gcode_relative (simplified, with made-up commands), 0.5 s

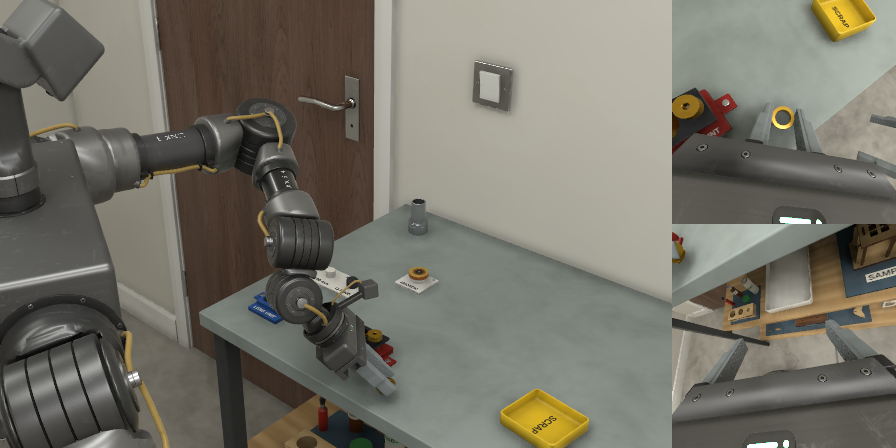R 468 -124 767, 47 57 -68, 54 -79 -29, 110. L 532 77 850, 62 -24 -75, -35 -94 1, 29. Base. Camera 74 -933 1699, 31 83 -46, 93 -36 -2

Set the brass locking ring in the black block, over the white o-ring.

T2 G91 G1 X18.8 Y96.7 Z57.8 A0.2 B0.0 C11.6 S20.3
